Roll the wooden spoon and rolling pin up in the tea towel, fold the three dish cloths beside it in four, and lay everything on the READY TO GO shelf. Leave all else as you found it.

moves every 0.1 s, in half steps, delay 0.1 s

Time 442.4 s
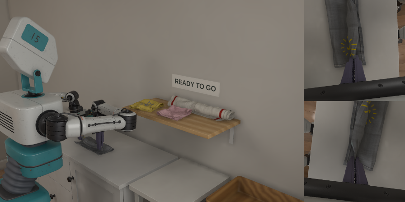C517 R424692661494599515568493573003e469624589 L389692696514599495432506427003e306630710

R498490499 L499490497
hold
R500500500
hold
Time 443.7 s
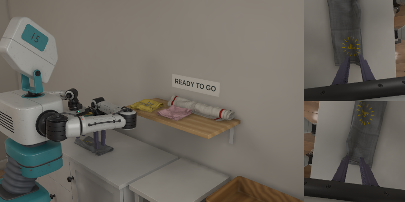C517 R423689661494599514568493573042e469622589 L389689696514599495432506427039e306629711

hold
hold
hold
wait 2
R499498502500504500480 L495496504498500499480
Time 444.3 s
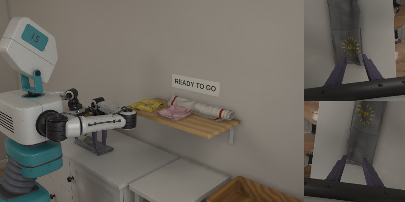C517 R423689661494599514568493573050e469622589 L389689696514599495432506427051e306629711

R497496505500510500500 L491490508497498498500
R495492509500518500500 L484484512495494497500
R494490510500524500500 L478480515495492497500
R494490510500530500500 L474474517493492496500
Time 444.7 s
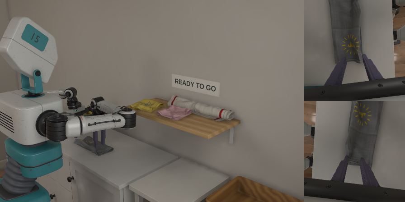C517 R423688662495599515573493568030e469622591 L387687697515599493434505425047e302628710

R493490512500534500500 L470472520491490495500
R492490514500534500500 L471472523491490495500
R491490516500534500500 L470474520491490495500
R491492516500534500500 L471474518490490494500
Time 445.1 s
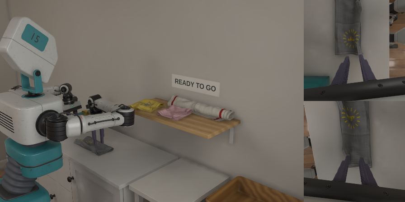C517 R421686665499599515588493548030e467620594 L381681702519597489439503421031e293625708

R491492516502534501500 L471476518490490494500
R491494516502534501500 L473476519490490497500
R494494515500534500500 L474476517490490497500
R493496517500534500500 L474478517491490495500
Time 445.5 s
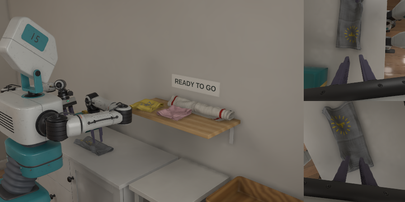C517 R419684668502599516597494523030e464620598 L375676706524596483445499416031e285623705

R490498517502534501500 L474478517491490495500
R490500517502534501500 L475480516490488497500
R491500516503534502500 L475480516489488499500
R492500518503534502500 L473480515489488499500
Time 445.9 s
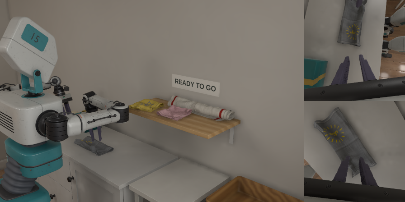C517 R417684672506599515600494497030e460619603 L369671710529593479452495412031e279620702

R490500517503534502500 L473480515488486498500
R490500517504534500500 L474482513488486498500
R491500520504534500500 L476484514489488499500
R493502521503534502500 L477484512489488499500
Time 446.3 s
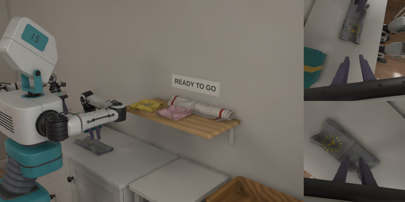C517 R415684676509598516596496471030e456619606 L363666713533591473461487409031e274619699

R491502520503532502500 L476484514489486499500
R491502520504534500500 L477484512489486499500
R491502520504534500500 L477484512489488499500
R490502517503530502500 L480486511489490499500
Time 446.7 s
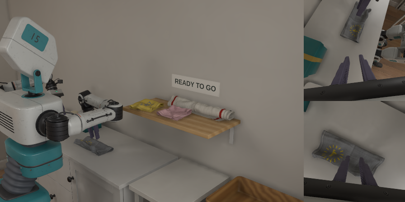C517 R414684680512598516585498448030e451620610 L358663716537588470471480407031e270618697

R494502515502526501500 L482490508492490498500
R496502511502520501500 L488492505494492499500
R495500509502512501500 L491496504496496500500
R497500505502506501500 L496498502
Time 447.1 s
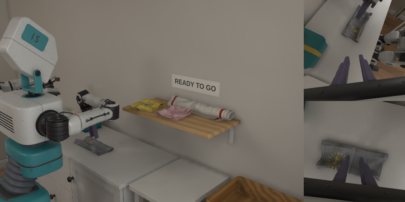C517 R412684684514598514573499432030e447620614 L354660718541585467477475406031e268617695

hold
L500500500500498500500
hold
L500500500500500500500
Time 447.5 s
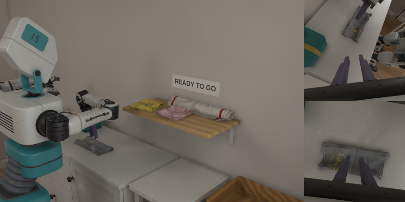C517 R412684684514598515571500429030e447620614 L354660718541585467478474406031e268617695

R502502501500500500496
R503508502
R503516502
R504526505
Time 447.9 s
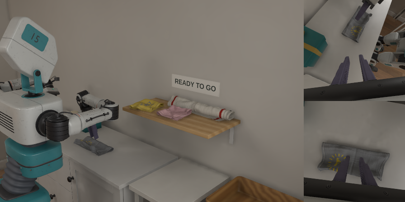C517 R412685685514598515571500430030e447621614 L354660718541585466478474406031e268617695

R508534507
R508538507
R508536507501500498500
R506528506
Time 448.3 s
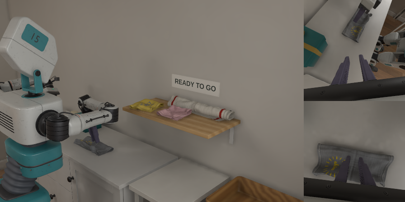C517 R414693686514598515571500429026e446624614 L354660718541585467478474406031e268617695

R502520504
R501512503
hold
hold
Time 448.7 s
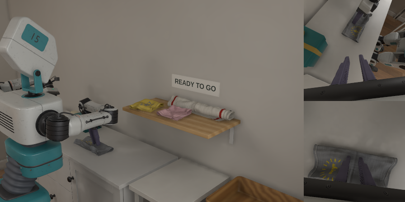C517 R414697687515598515571500429026e446626614 L354660718541585467478474406031e268617695

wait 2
R500502500
R500504500
R500506500
R500506500
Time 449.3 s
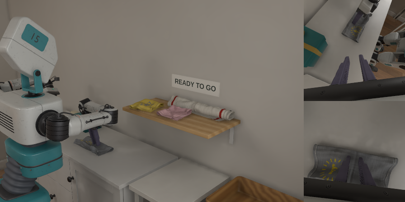C517 R414697687515598515571500430026e445627614 L354660718541585466478474406031e268617695

R500504500
R500502500
hold
hold
hold
R500504500
R500506500
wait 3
R500506500498500499497
hold
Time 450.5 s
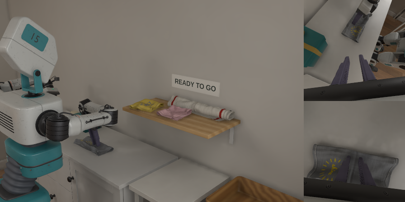C517 R414698687515598515571500430026e445627614 L354660718541585467478474406031e268617695

hold
hold
R501506498500500500497
hold
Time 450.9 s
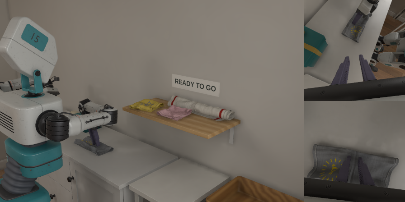C517 R414698687515598515571499430023e445627614 L354660718541585467478474406031e268617695

R501504498499500502497
R501506498
R500506500500500500497
hold
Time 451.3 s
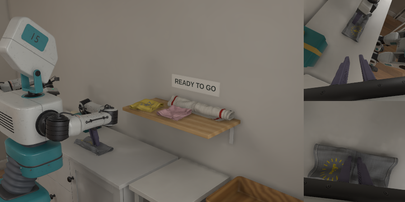C517 R414698687515598515571500430018e445627614 L354660718541585467478474406031e268617695

R500506500500500500497
hold
R501506498498500499497
hold
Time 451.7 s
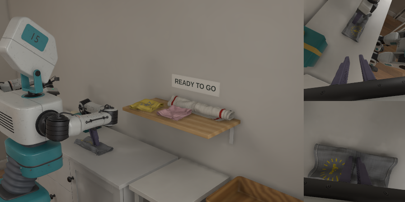C517 R414698687515598515571500430014e445627614 L354660718541585467478474406031e268617695

R500506500500500500497
hold
R503506499500500500497
hold
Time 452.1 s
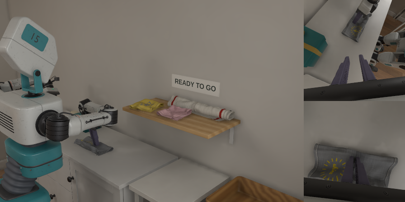C517 R414698687515598515571500430008e445627614 L354660718541585467478474406031e268617695

hold
hold
hold
hold
R501504498
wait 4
R502506501
hold
hold
hold
R501504498
hold
hold
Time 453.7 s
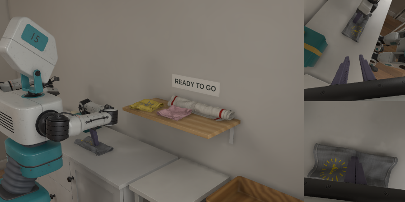C517 R414698687515598515571500430000e445627614 L354660718541585467478474406031e268617695

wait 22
R503502502
R506502506
R509502508
R508502509
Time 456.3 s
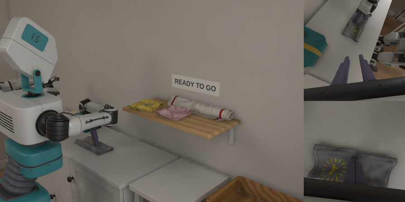C517 R415698687515598515571500430000e445627614 L354660718541585467478474406031e268617695

R508502509
R508502509
R509504508
hold
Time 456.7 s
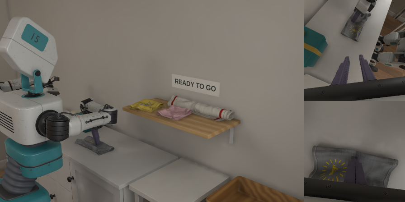C517 R416698689515598515571500430000e445627615 L354660718541585467478474406031e268617695

hold
hold
R501494498
R500488496500502500500
R499490497
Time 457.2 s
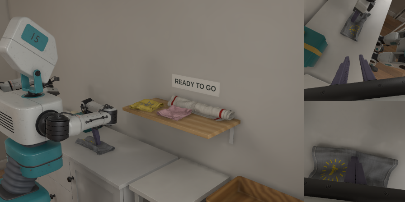C517 R417698689515598515571500430000e445627615 L354660718541585467478474406031e268617695

hold
hold
hold
R500500500500500500537
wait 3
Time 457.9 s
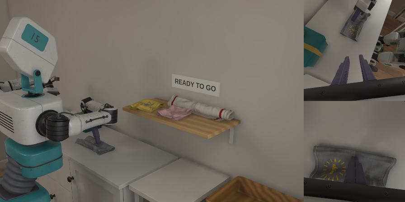C517 R417696689515598515571500429000e445626614 L354660718541585467478474406031e268617695

hold
hold
hold
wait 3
R500504500
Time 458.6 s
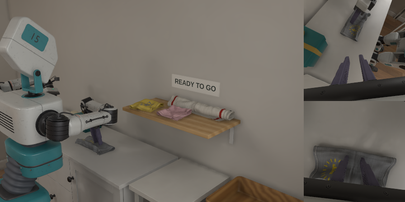C517 R417696689515598515571500429037e445626614 L354660718541585466478474406031e268617695

R497508501
hold
R500502500
hold
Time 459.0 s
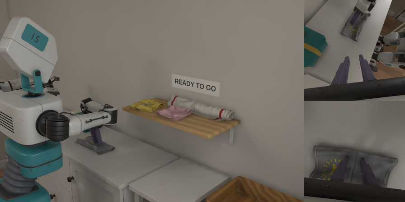C517 R416697689515598515571500429037e445627615 L354660718541585467478474406031e268617695

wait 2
R500502500
R500506500
R500508500
R500506500
R500508500
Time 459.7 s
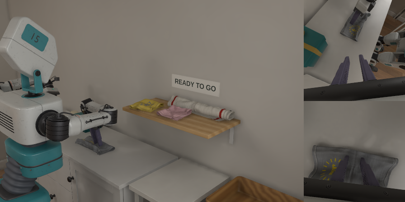C517 R416698689515598515571500429037e445627615 L354660718541585467478474406031e268617695

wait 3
R500506500499500502497
hold
R500506500500500500500
R500506500500500500497
